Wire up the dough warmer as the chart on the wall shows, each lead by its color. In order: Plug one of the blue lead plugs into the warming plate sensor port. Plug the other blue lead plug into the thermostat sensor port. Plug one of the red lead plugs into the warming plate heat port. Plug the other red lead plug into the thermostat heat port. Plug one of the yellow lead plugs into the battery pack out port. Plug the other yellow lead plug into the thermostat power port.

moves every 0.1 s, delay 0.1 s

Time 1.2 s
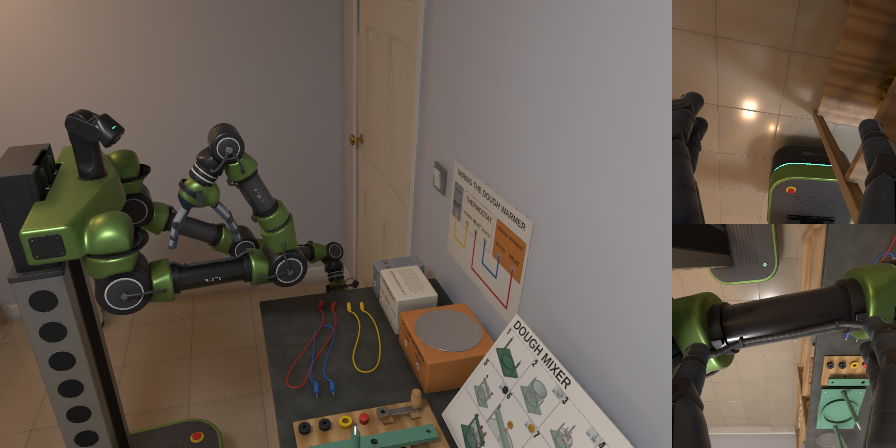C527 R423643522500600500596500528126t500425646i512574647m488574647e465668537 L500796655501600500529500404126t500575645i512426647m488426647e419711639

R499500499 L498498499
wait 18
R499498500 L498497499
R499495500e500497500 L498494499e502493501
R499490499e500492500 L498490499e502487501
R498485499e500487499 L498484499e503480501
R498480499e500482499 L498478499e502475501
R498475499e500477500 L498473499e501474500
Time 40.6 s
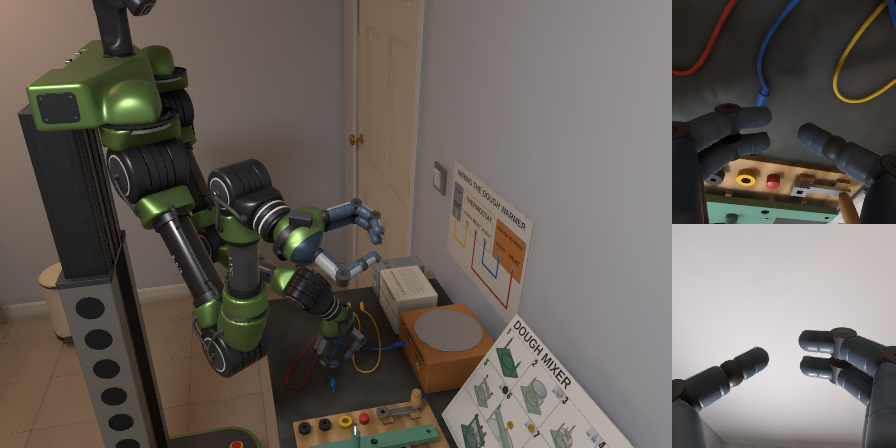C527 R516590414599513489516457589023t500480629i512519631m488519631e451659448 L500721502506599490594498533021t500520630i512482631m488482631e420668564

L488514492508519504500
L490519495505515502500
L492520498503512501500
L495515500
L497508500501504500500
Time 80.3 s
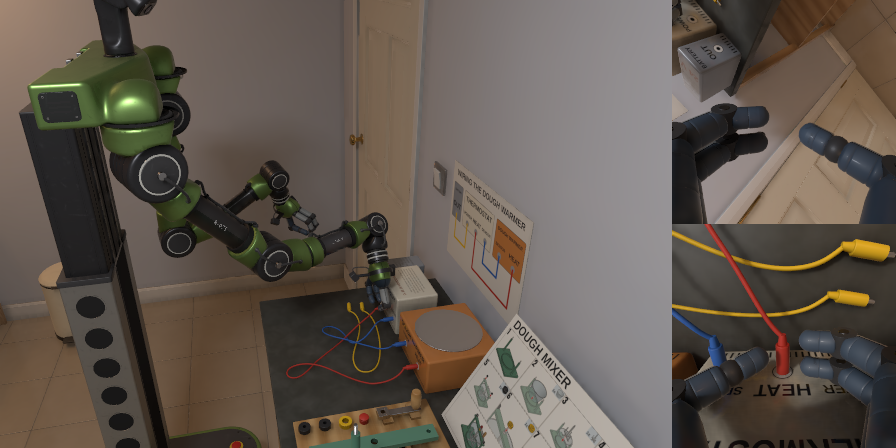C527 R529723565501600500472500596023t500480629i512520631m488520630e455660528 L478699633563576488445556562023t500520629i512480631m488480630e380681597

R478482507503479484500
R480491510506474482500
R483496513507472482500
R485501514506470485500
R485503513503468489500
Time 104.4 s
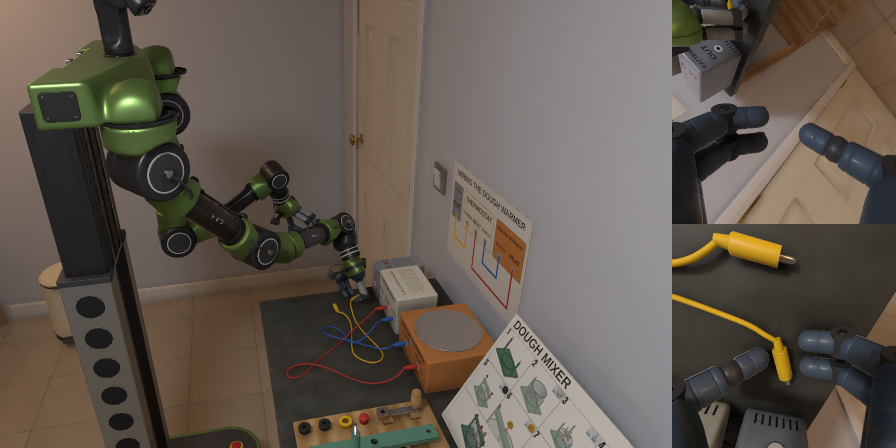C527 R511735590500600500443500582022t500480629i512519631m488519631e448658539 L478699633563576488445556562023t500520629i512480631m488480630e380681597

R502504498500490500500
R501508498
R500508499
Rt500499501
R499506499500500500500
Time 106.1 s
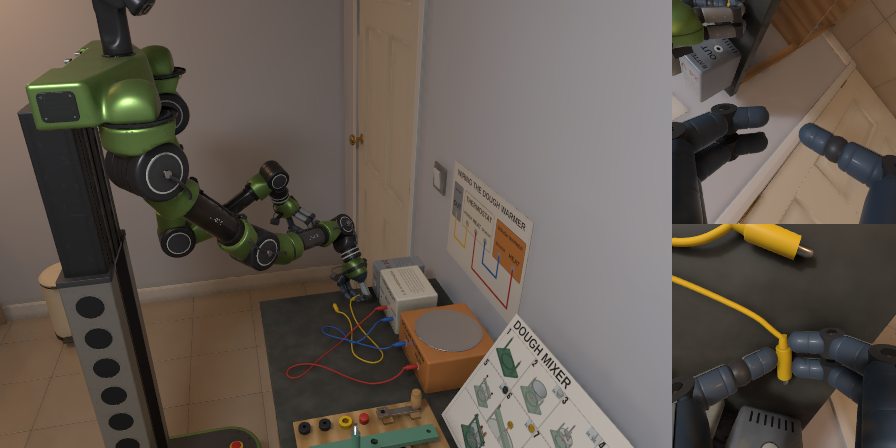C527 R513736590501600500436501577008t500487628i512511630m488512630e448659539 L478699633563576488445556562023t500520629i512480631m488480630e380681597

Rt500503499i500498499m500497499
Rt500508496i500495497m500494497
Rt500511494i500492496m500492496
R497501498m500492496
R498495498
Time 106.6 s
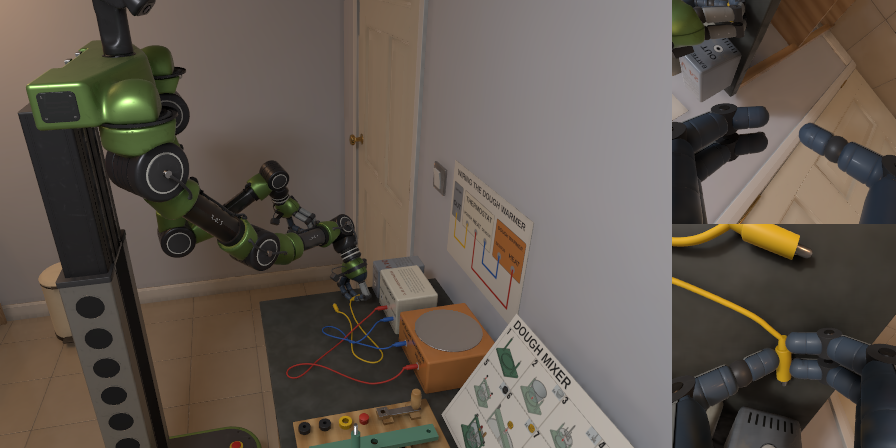C527 R513736590501600500436500576005t500488626i512510629m488510629e448659539 L478699633563576488445556562023t500520629i512480631m488480630e380681597

R498486498500501501500
R499474499500503501500i500492496m500492496
R500465502503507502500
R502460505507513504500
R504464508512518506500
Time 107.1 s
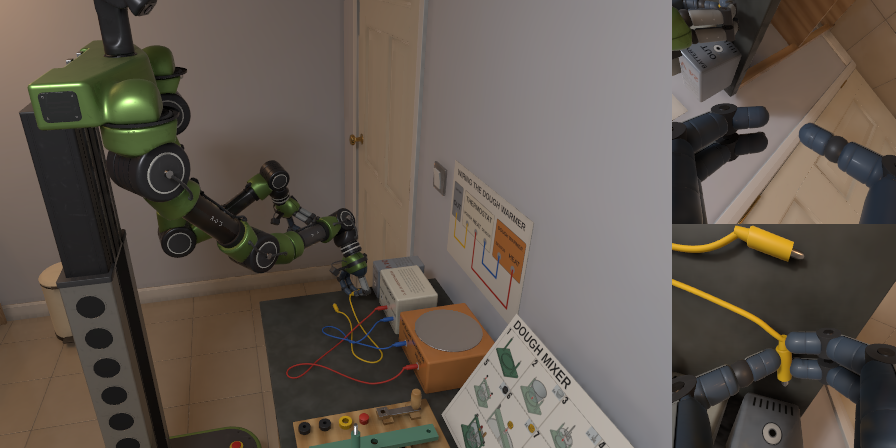C527 R512731590500600500437500578004t500489626i512510630m488511630e447660538 L478699633563576488445556562023t500520629i512480631m488480630e380682597

R505474510516521508500
R505487510519522510500
R505499508520521510500
R506509506519518509500
R507516504518514507500
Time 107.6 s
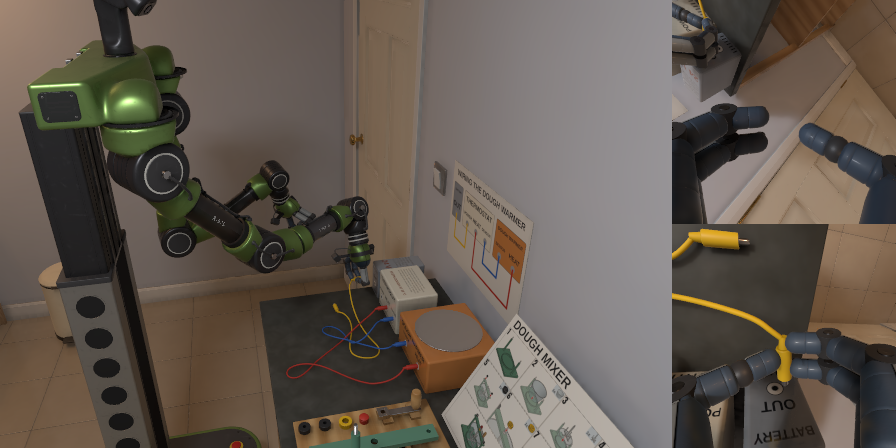C527 R514721595492597523463475590004t500489626i512510630m488511630e451659535 L478699633563576488445556562023t500520629i512480631m488480630e380681597

R509518503514510505500
R512515502
R511510502
hold
hold
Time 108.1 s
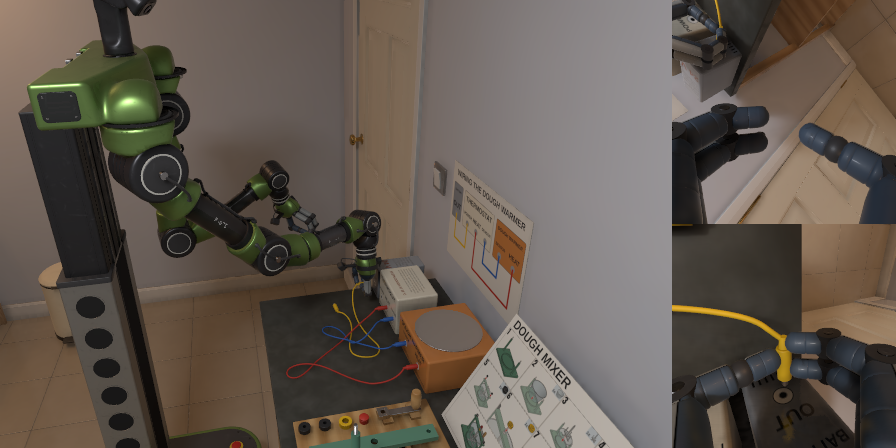C527 R518727597490591541477458588004t500489626i512509630m488511630e455658533 L478699633563576488445556562023t500520629i512480631m488480630e380681597

R500500499
hold
hold
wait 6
R501499498500499500500
R504498498
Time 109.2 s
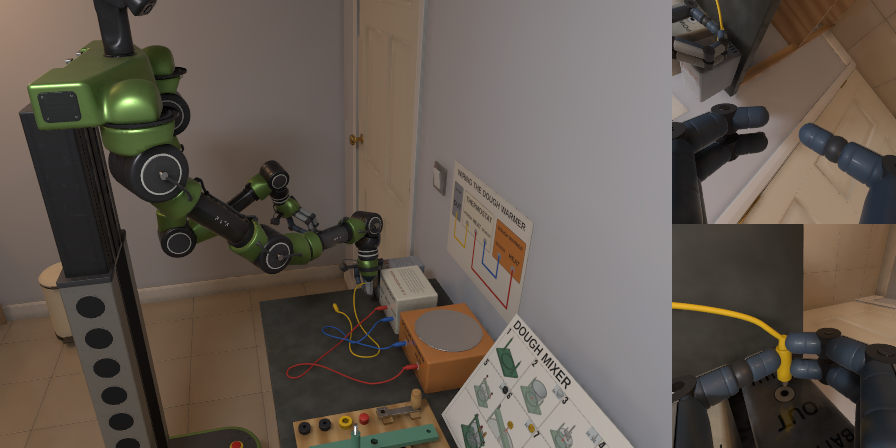C527 R519727597490591541477458588004t500489626i512510630m488511630e456657533 L478699633563576488445556562023t500520629i512480631m488480630e380681597

R506498499
R506498500501499500500
R505499500
R504499500
R505499500
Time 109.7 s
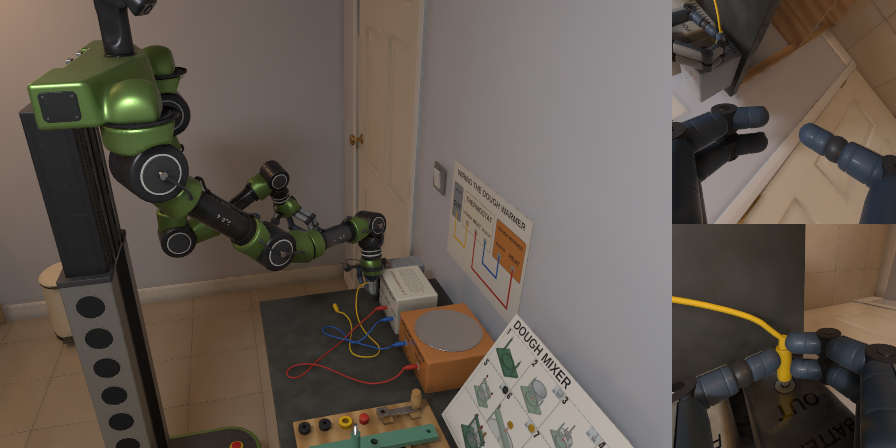C527 R521727597489590541476457587004t500489626i512510630m488511630e458655534 L478699633563576488445556562023t500520629i512480631m488480630e380681597

R507498501
R509498501
R510498501
R512497501
R513496502
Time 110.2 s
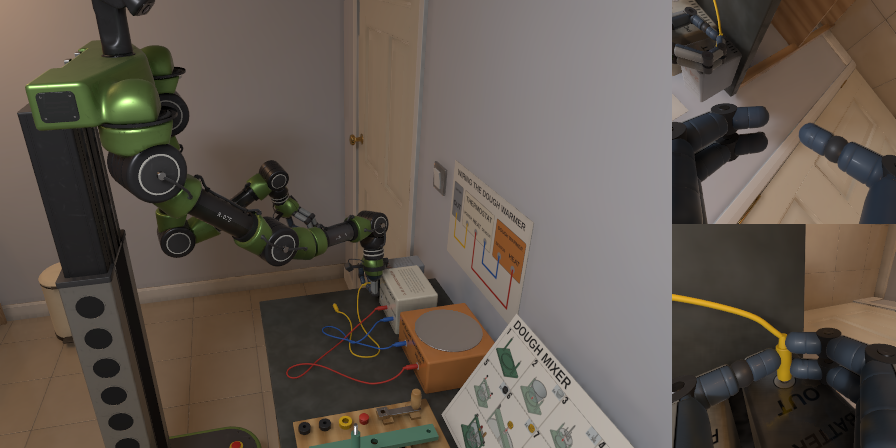C527 R523727598489590541476457587004t500489626i512510630m488511630e460653535 L478699633563576488445556562023t500520629i512480631m488480630e380681597

R513496502
R512496502
R508497500
R504498499
R500499499
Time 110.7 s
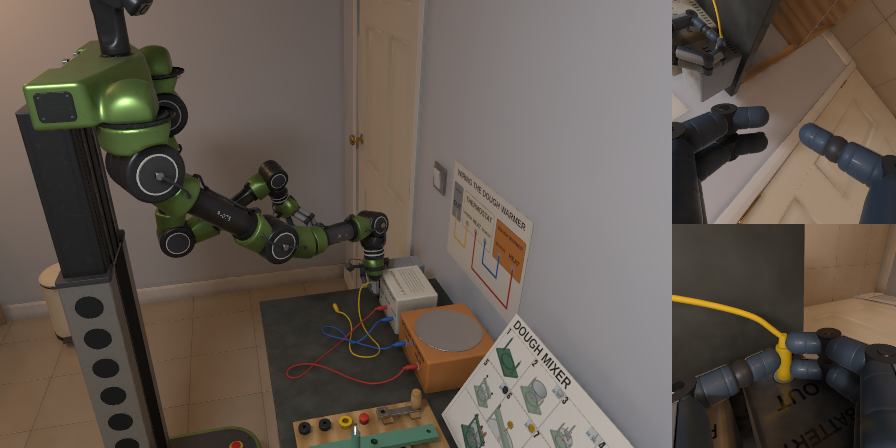C527 R524727598491590542477457587004t500489626i512510630m488511630e461652535 L477699633564576488445556562023t500520629i512480631m488480630e380681597

R498499498
R497499498
R498499498
hold
hold
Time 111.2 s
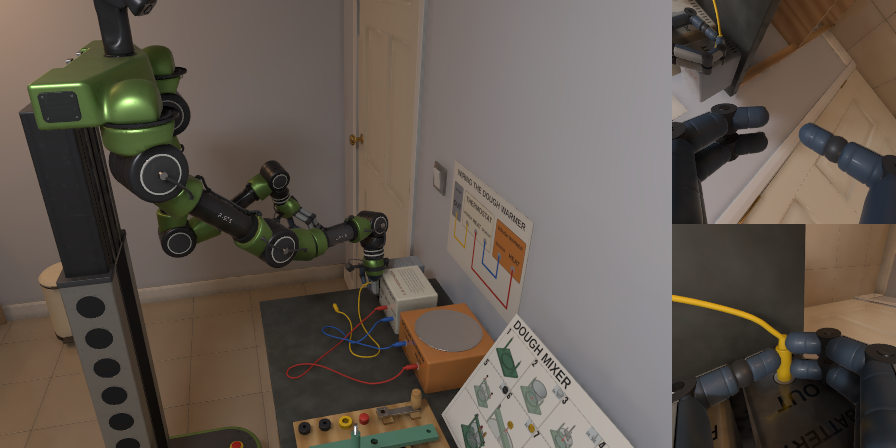C527 R524727598491590542476457587004t500489626i512509630m488511630e459654535 L478699633563576488445556562023t500520629i512480631m488480630e380681597

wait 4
R498499498500499501500
hold
hold
hold
Rt500505498i500496497m500495497
Rt500497502i500504500m500503500
Rt500491503i500509501m500508501
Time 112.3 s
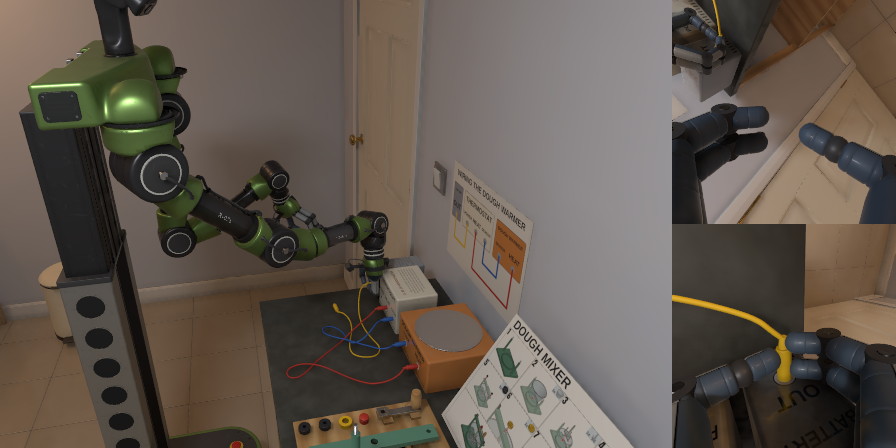C527 R523727598490590541476457587005t500489627i512510630m488511630e459654535 L478699633563576488445556562023t500520629i512480631m488480630e380681597

Rt500491503i500510501m500509501
Rt500491502
R500499499500500500500t500497501i500504500m500503500
Ri500501500
R499498498
R497491495
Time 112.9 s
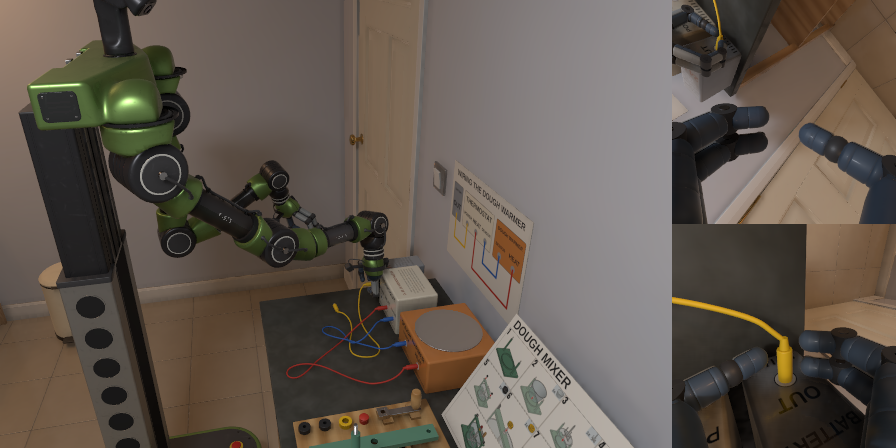C527 R523727597490591541476458587024t500479630i512520631m488519631e459654535 L478699633563576488445556562023t500520629i512480631m488480630e380681597

R495484491500500499500
R490477487497499495500
R484474484494497489500
R478477484493492482500
R476483485493486478500
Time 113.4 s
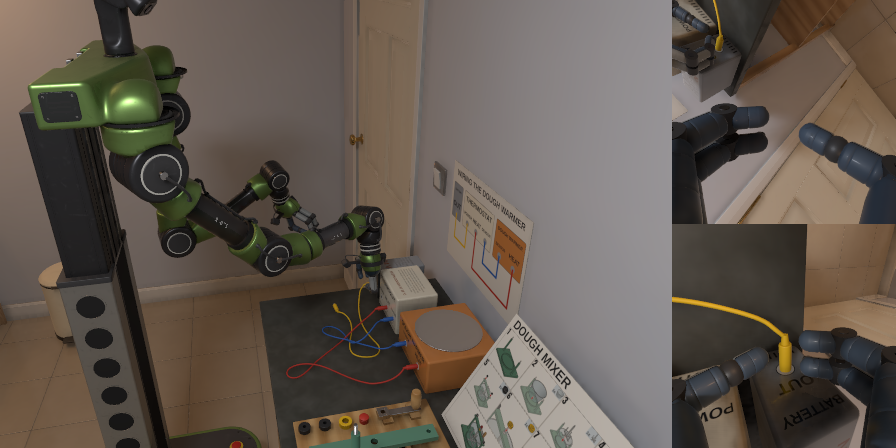C527 R521721594494592539473461588023t500479630i512520631m488519630e454660531 L478699633563576488445556562023t500520629i512480631m488480630e380681597

R478490486494480475500
R481495486495476475500
R484499486495473477500
R484501486494471480500
R484503485492469484500
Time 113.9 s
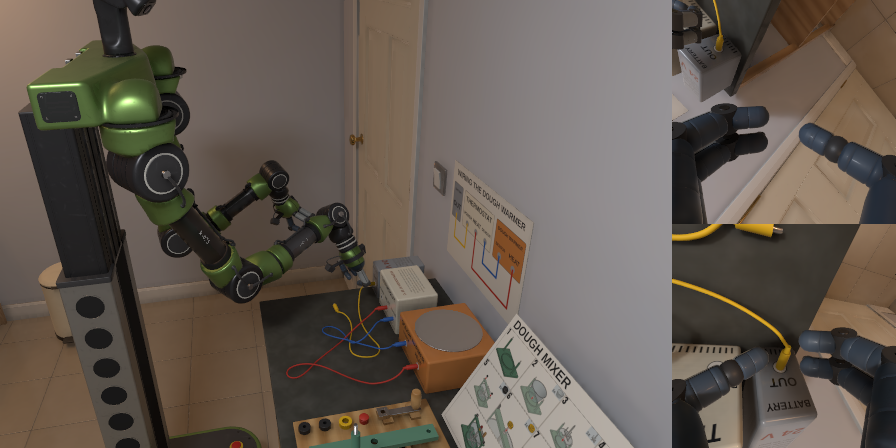C527 R513717588515593532441482579023t500479630i512520631m488519630e436672521 L478699633563576487445556562023t500520629i512480631m488480630e380681597

R483504485490468488500
R483505484489468493500
R483505483487468496500
R484507483486468500500
R484508484484468502500
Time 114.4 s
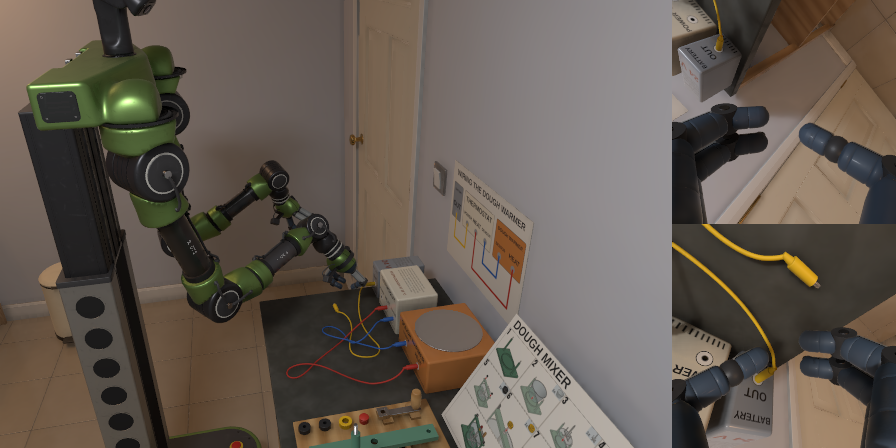C527 R507719582516595527411502546023t500479630i512520631m488519630e426678511 L478699633563576488445556562023t500520629i512480631m488480630e380681597

R485511485484468503500
R485514486485469504500
R487516488487472504500
R490516490488475503500
R492514492491479502500
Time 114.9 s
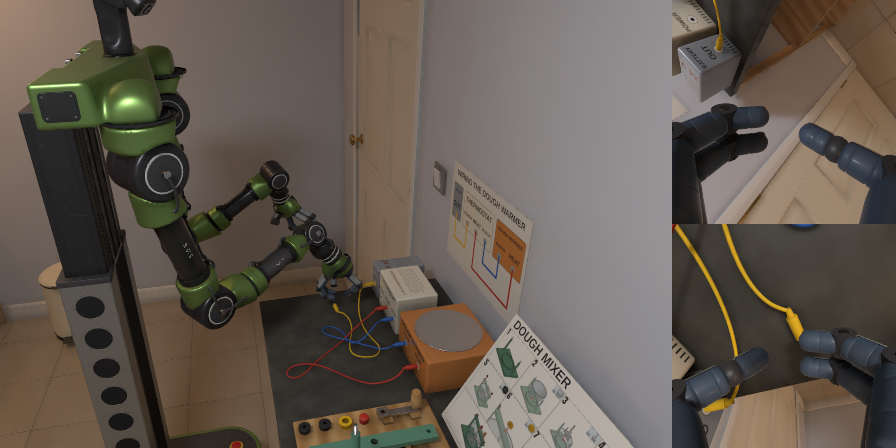C527 R501724576504599509400503503023t500479630i512520631m488519630e423679508 L478699633563576488445556562023t500520629i512480631m488480630e380681597

R494512494493483501500
R496508496496489501500
R498504498
hold
hold
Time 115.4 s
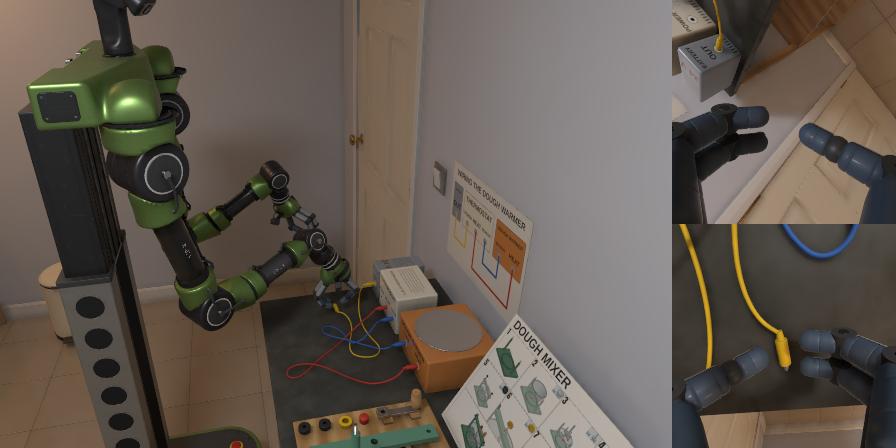C527 R498729574500600500402500480023t500479630i512520631m488519630e422679507 L478699633563576488445556562023t500520629i512480631m488480630e380681597

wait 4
R500500500
hold
hold
hold
R499502504500496500500
R499505507500493500500
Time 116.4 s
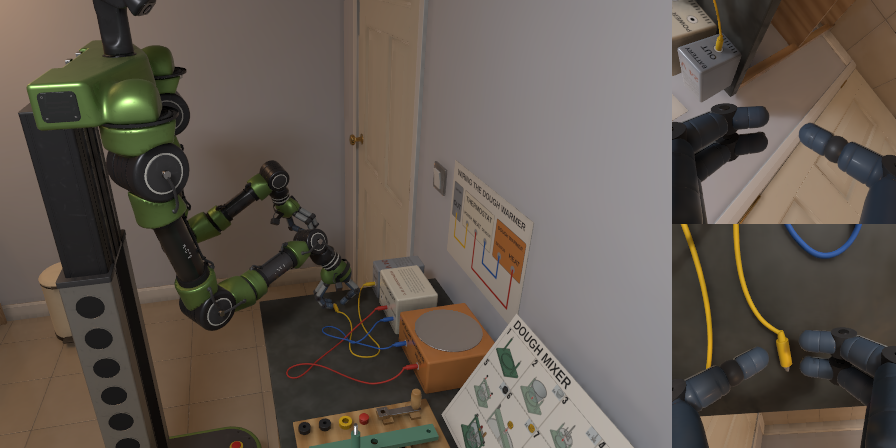C527 R499729574500600500402500480023t500479630i512520631m488519630e423679507 L478699633563576488445556562023t500520629i512480631m488480630e380681597

R499508507500493500500
R499510504
R499512501
R499514500
R499514499
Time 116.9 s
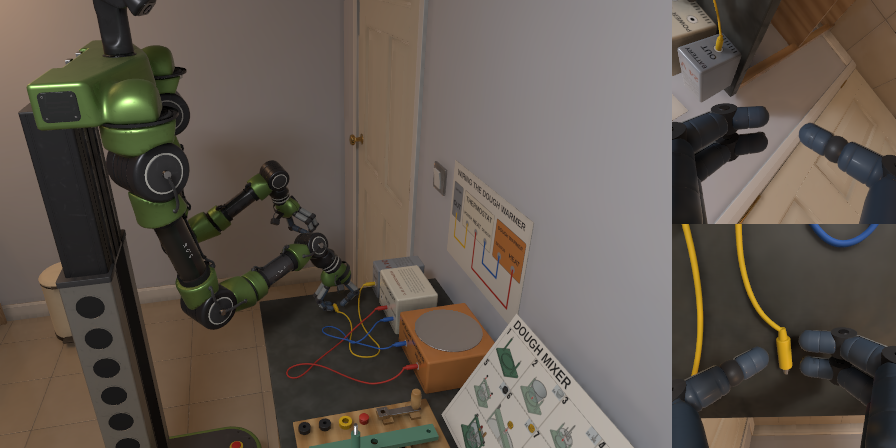C527 R499733576500600500404500473023t500479630i512520631m488519630e423679508 L478699633563576488445556562023t500520629i512480631m488480630e380681597

R499513499
R499509499
R499507499
hold
hold
